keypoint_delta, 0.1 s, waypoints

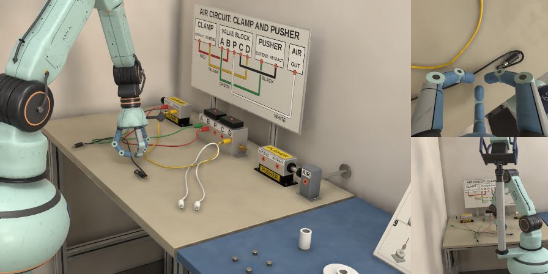R -183 641 1575, 11 97 -20, -53 -11 -84, 20, tips 0 -18 133, 15 9 133, -15 8 133. Base. Camera 671, 2 34 94, 100 -4 0

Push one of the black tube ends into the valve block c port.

R507512492503499495503498495t500500500i500500500m500500500 B500500500
